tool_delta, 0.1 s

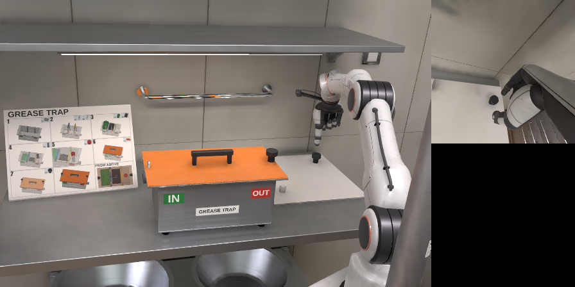R 436 625 1628, -1 100 2, 26 -1 96, 31, tips 21 30 177, 22 103 178, 9 62 106, -14 57 94, -31 55 84. Base. Camera 761, 2 38 92, 100 -5 0

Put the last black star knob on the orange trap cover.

R497531512500500501501t500500500i499500500m500500500r500499500l501501499 B500500500
